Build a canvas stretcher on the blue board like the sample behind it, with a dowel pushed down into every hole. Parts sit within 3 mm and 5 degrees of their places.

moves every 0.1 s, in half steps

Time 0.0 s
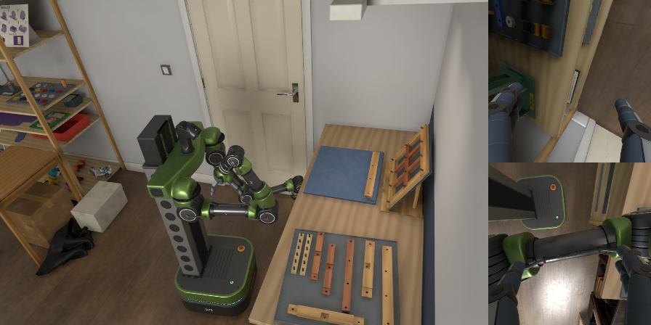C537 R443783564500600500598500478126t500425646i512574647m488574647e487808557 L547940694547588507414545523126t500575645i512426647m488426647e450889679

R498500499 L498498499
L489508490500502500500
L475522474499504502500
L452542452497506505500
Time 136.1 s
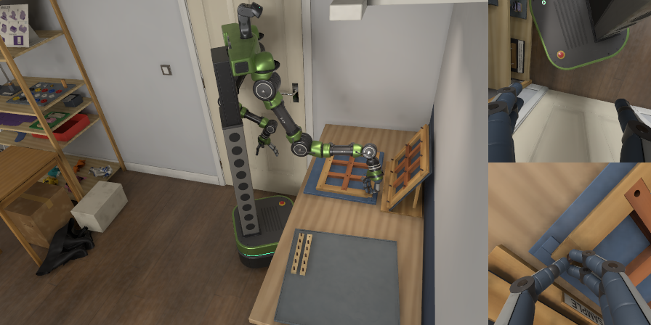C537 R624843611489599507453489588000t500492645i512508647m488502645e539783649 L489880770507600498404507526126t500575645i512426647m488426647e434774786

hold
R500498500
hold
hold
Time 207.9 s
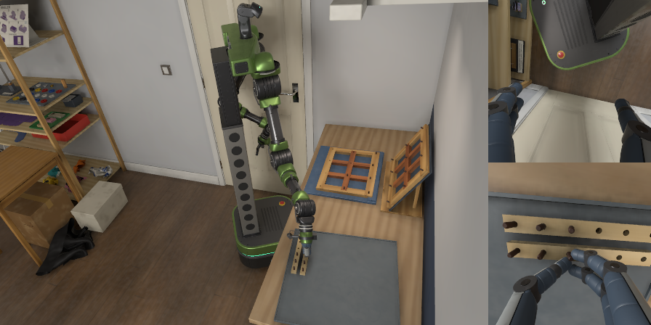C537 R528844518500600500511500599000t500494645i512511648m488505645e510782621 L489880769507600498404507526126t500575645i512426647m488426647e434774786

R499470502
R501456503
R505446509502500501500
R519436534502496501500
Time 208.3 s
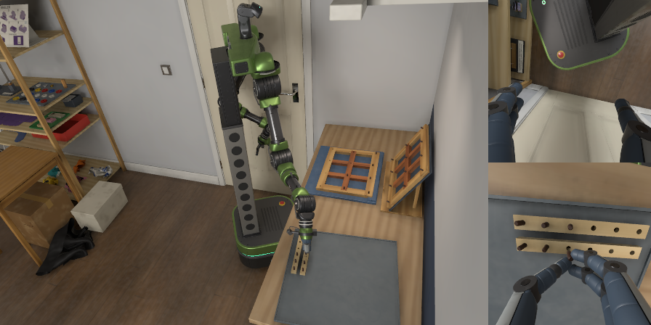C537 R528837519500600500511500599000t500494645i512511647m488505645e510783621 L489880769507600498404507526126t500575645i512426647m488426647e434774786

R536434567502494501500
R554452602502490501500
R567474627502488501500
R574492639504486502500
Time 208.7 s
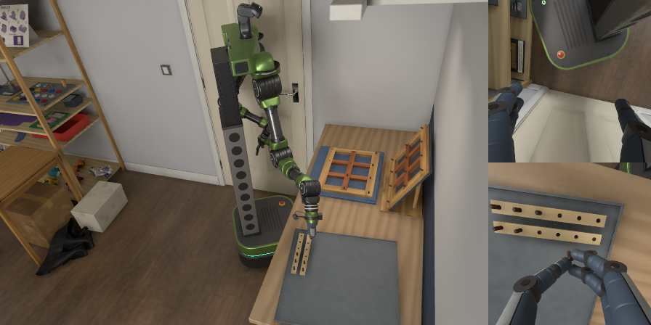C537 R538829537499600500505500600000t500494645i512511647m488505645e511787632 L489880769507600498404507526126t500575645i512426647m488426647e434774786

R576498644504486502500
R576500644504488502500
R576500644504488502500
R577500643502486501500
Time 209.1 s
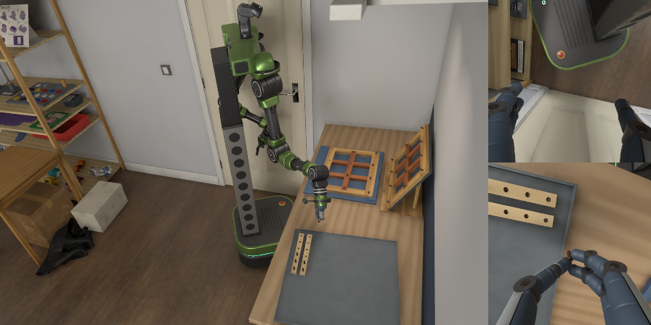C537 R551829561498600501497499600000t500494645i512511647m488505645e508791649 L489880769507600498404507526126t500575645i512426647m488426647e434774786

R577500643502486501500
R577500643504486502500
R577500643504488502500
R577500643504488500500
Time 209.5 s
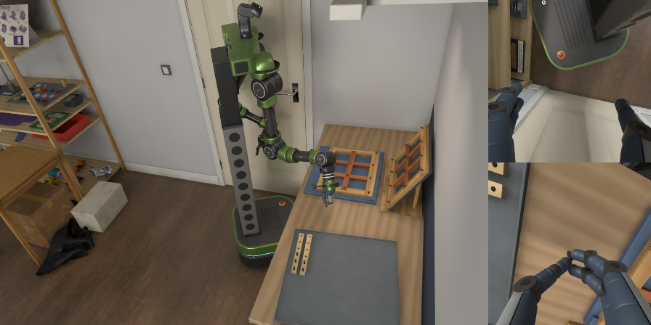C537 R565829586496600502489498599000t500494645i512511647m488505645e503792659 L489880770507600498404507526126t500575645i512426647m488426647e434774786

R577502643504486500500
R580502642504486500500
R580502642504486502500t500505498i500489496
R580500642504488502500
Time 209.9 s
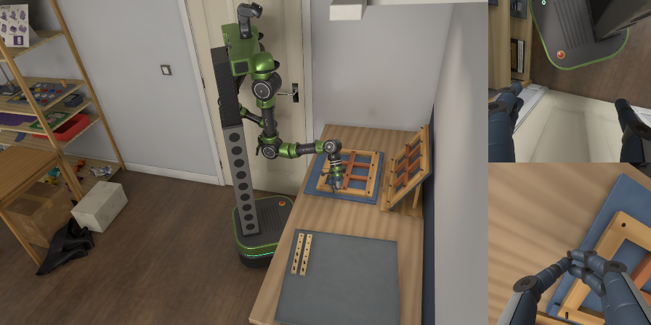C537 R578830611496600503481496598000t500494645i512510647m488505645e500792662 L489880770507600498404507526126t500575645i512426647m488426647e434774786

R579500643504488502500
R580500642504486500500
R579502643504486500500
R580502642504486500500
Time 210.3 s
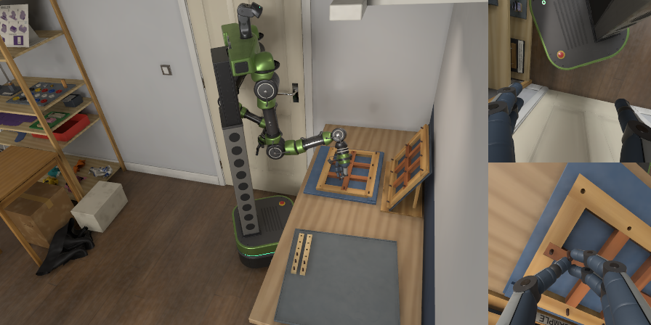C537 R592830636495600504473495596000t500494645i512510648m488504645e505792661 L489880770507600498404507526126t500575645i512426647m488426647e434774786

R579502643504488502500
R582500643504488502500
R582500643504486502500
R579500639504486500500
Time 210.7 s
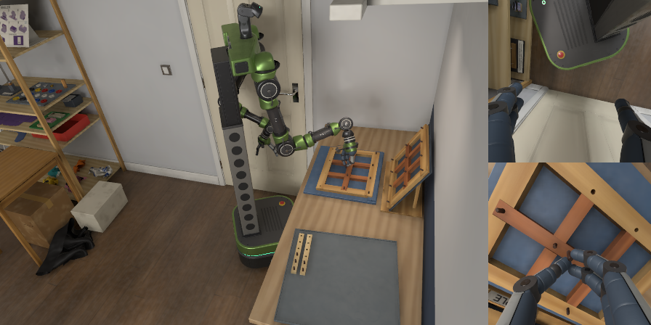C537 R606830661493600504466494594000t500494645i512510648m488504645e517791663 L489880770507600498404507526126t500575645i512426647m488426647e434774786

R572500631503488499500
R556506603503490499500
R538512572
R519512538
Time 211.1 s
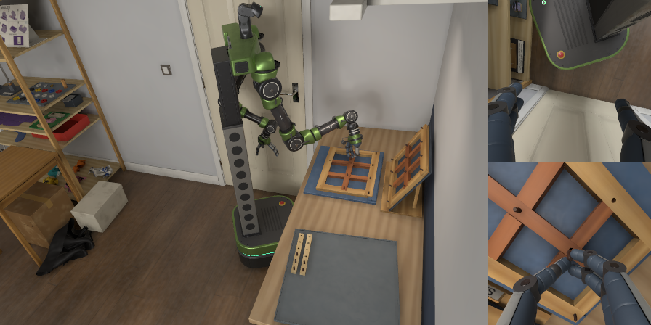C537 R615831678493600505461493592000t500494645i512510648m488504645e529788669 L489880770507600498404507526126t500575645i512426647m488426647e434774786

hold
hold
hold
hold
hold
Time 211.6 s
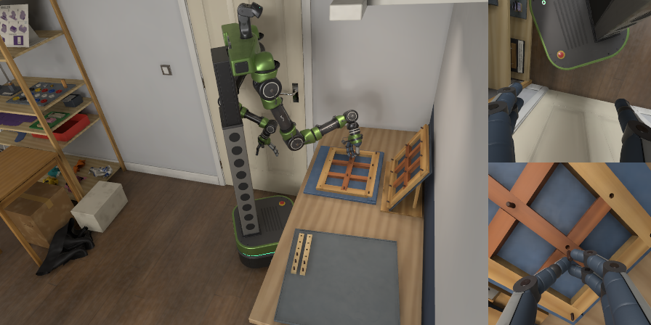C537 R616832680493600505461492592000t500494645i512510648m488504645e530787669 L489880770507600498404507526126t500575645i512426647m488426647e434774786

R499500497
R497500496
Ri500489495
hold
hold
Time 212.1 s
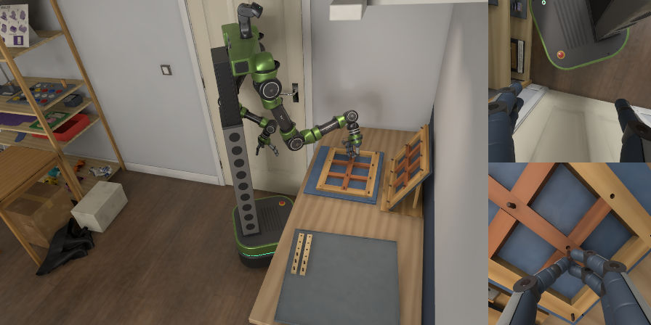C537 R615832679493600505461492592000t500494646i512510647m488504645e530787669 L489880770507600498404507526126t500575645i512426647m488426647e434774786

R500514500
R500526500502500501500
R500532500
R498528499
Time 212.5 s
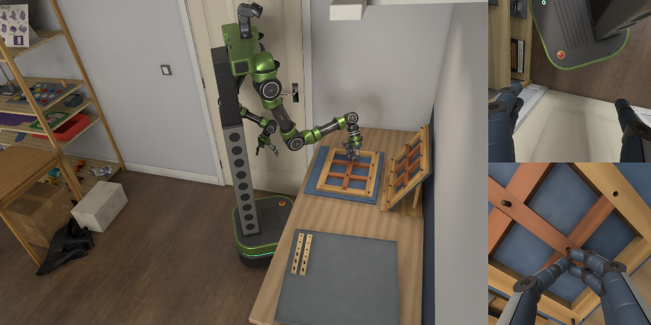C537 R616836679492600506461492591000t500493646i512510647m488504645e530787669 L489880770507600498404507526126t500575645i512426647m488426647e434774786

R498522499
R498518499
R498512499
hold
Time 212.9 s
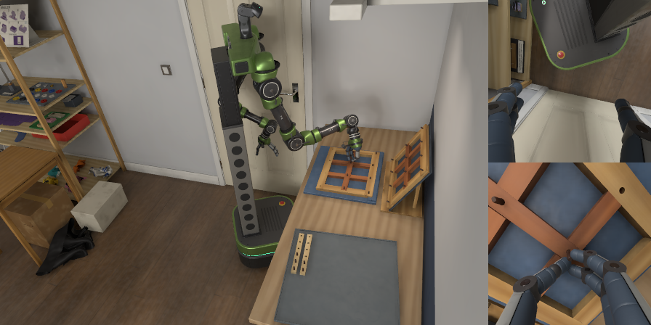C537 R616839679492600506461491592000t500493646i512510647m488504645e530787669 L489880770507600498404507526126t500575645i512426647m488426647e434774786

hold
hold
R498504499
R498512499
R498516499
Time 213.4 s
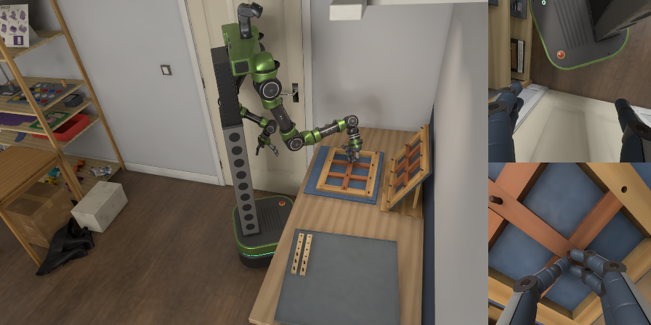C537 R616840679493600506460491591000t500493646i512510647m488504645e529787669 L489880770507600498404507526126t500575645i512426647m488426647e434774786

R498516499
R500512500
hold
hold
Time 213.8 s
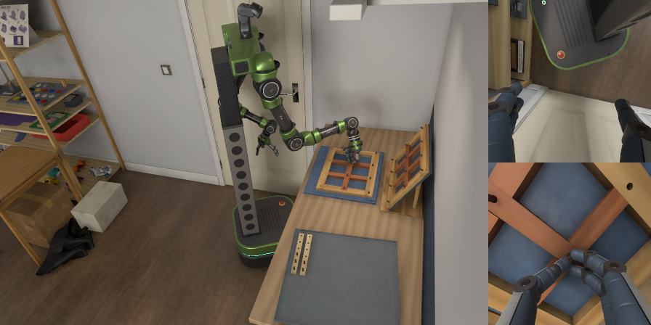C537 R616843679493600506461492592000t500494645i512510647m488504645e530787669 L489880770507600498404507526126t500575645i512426647m488426647e434774786

hold
R498500499t500503499i500494498m500499500
Rt500501500i500499500m500499500
Rt500498500i500501500m500502500
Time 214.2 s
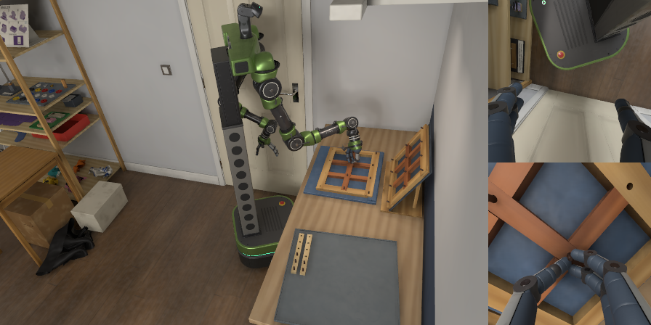C537 R616843679493600506461492592000t500494646i512511648m488504645e529787669 L489880770507600498404507526126t500575645i512426647m488426647e434774786

Rt500497500i500502500m500503500
Rt500495500i500503499m500505500
Rt500491500i500505499m500507501
Rt500490500i500504499
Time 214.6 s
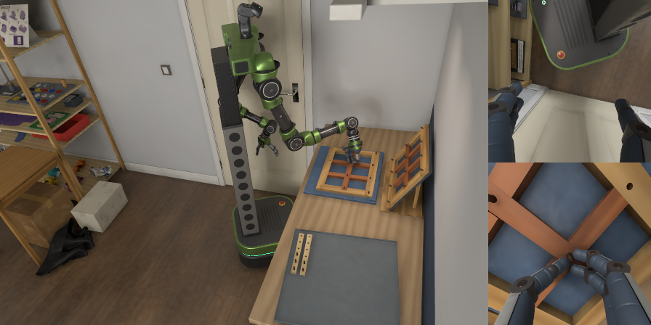C537 R616843679493600506461491591005t500490645i512514647m488509645e529787669 L489880770507600498404507526126t500575645i512426647m488426647e434774786

Rt500491500i500500499m500504501
Rt500493501m500503501
hold
R498492499i500499500
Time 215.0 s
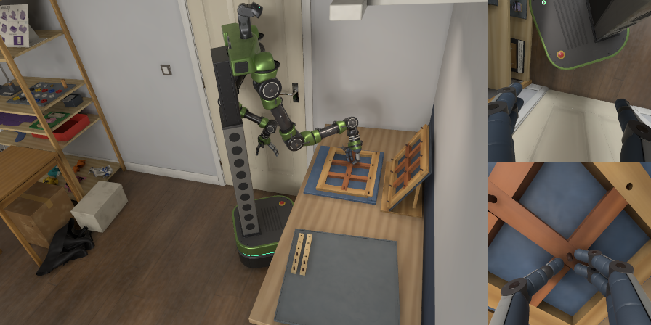C537 R616843679493600506461492591014t500483645i512515646m488513646e529787669 L489880770507600498404507526126t500575645i512426647m488426647e434774786

R498478499
R494460490t500500501
R484446474500502500500t500503500
R464448442500506500500
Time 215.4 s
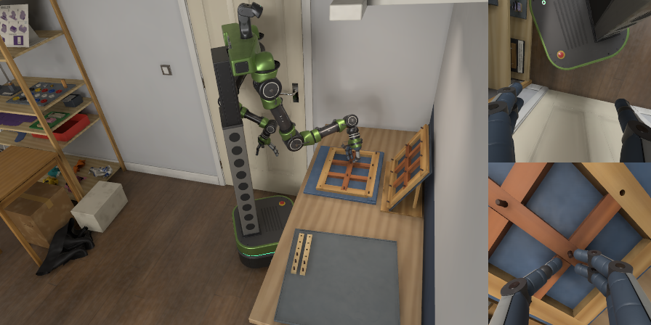C537 R615837678493600506461492592015t500482646i512515646m488514647e529788668 L489880770507600498404507526126t500575645i512426647m488426647e434774786

R441466407498510499500t500503500
R423486380498514499500
R416496367498514499500
R415500365498514499500
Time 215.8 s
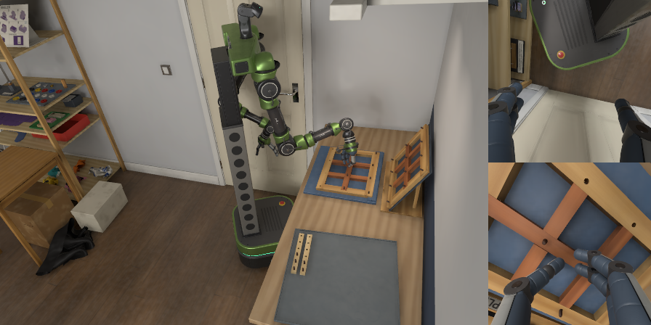C537 R604833659494600506467492594013t500484646i512515646m488514647e517791663 L489880770507600498404507526126t500575645i512426647m488426647e434774786

R414500366496514498500
R414500366496516498500
R416500367496516498500
R416500367496516500500
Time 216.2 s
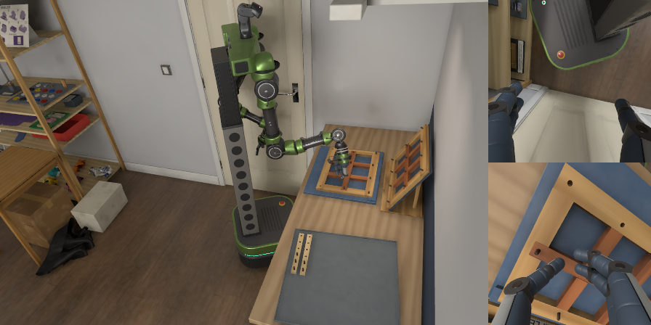C537 R589833636496600506476493597012t500485646i512514646m488514647e503792661 L489880770507600498404507526126t500575645i512426647m488426647e434774786

R417500366496514500500
R417500366496514500500
R417500366496514498500
R417500366496514498500
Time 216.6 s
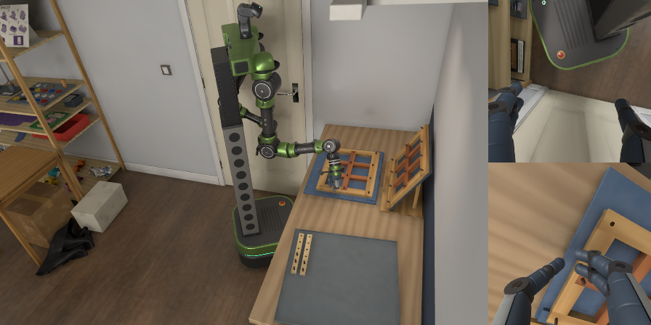C537 R574833612496600505485495599012t500485646i512514646m488514647e497792663 L489880770507600498404507526126t500575645i512426647m488426647e434774786

R417500366496514498500
R418500364496516500500
R418500364496516500500
R418500364496516500500
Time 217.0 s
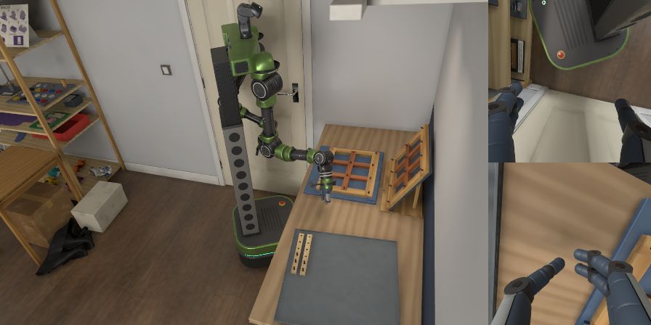C537 R560833589498600504494496600012t500485646i512514646m488514647e499792663 L489880770507600498404507526126t500575645i512426647m488426647e434774786

R418502364496514500500
R418500364496514500500
R418500364496514498500
R419500362496516498500
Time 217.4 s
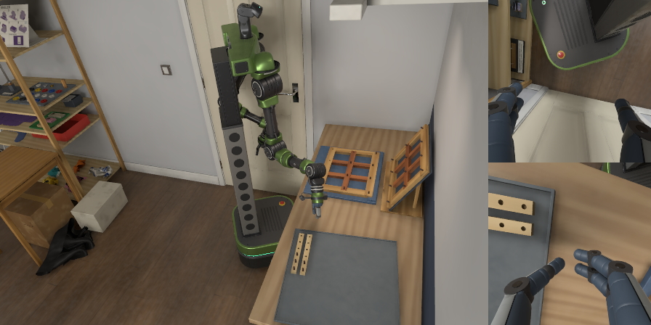C537 R545833565498600503503497600012t500485646i512514646m488514647e505792655 L489880769507600498404507526126t500575645i512426647m488426647e434774786

R417500361496516500500
R417500361496514500500
R418498364497514501500
R419500366496514500500
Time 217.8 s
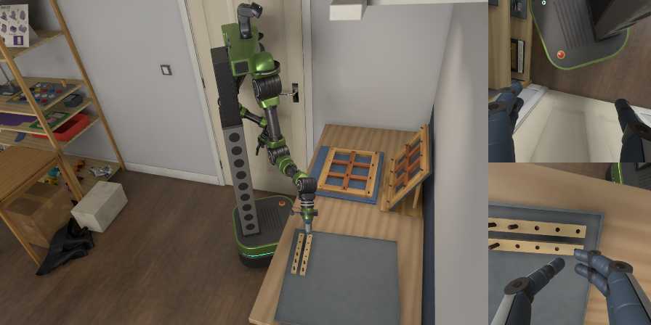C537 R531834541499600502512498599012t500485646i512514646m488514647e508789640 L489880769507600498404507526126t500575645i512426647m488426647e434774786

R422504373496514498500
R436516395496512498500
R457532430
R479538465497504501500
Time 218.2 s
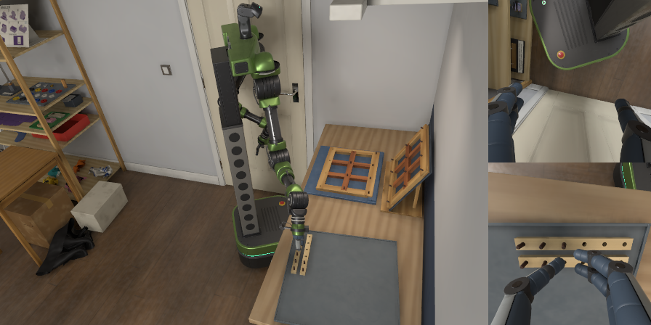C537 R519836522500600501519499598012t500485646i512514646m488514647e508784624 L489880769507600498404507526126t500575645i512426647m488426647e434774786

hold
hold
hold
hold
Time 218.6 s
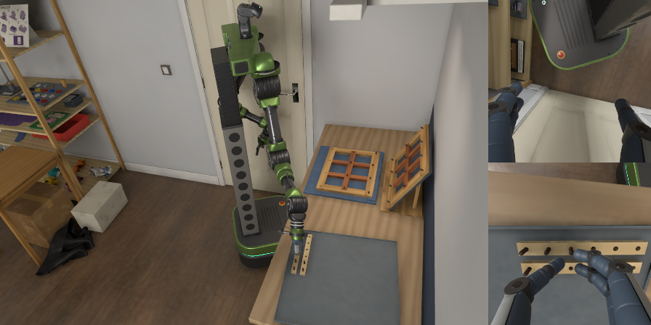C537 R518840520500600500519500598012t500485646i512514646m488514647e508784623 L489880769507600498404507526126t500575645i512426647m488426647e434774786

hold
hold
hold
R500498504
hold
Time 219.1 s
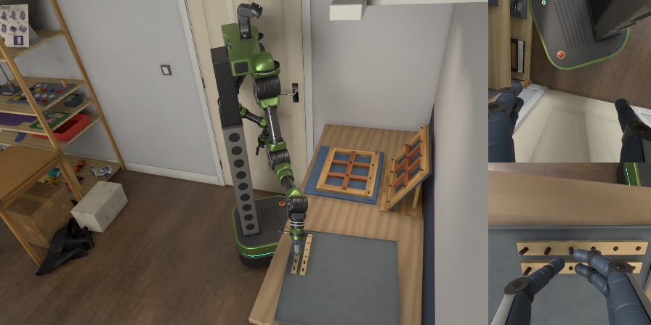C537 R518840520499600500519500598012t500485646i512514646m488514647e508784623 L489880769507600498404507526126t500575645i512426647m488426647e434774786

hold
R501498503
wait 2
R499510502
R498520504501502498500
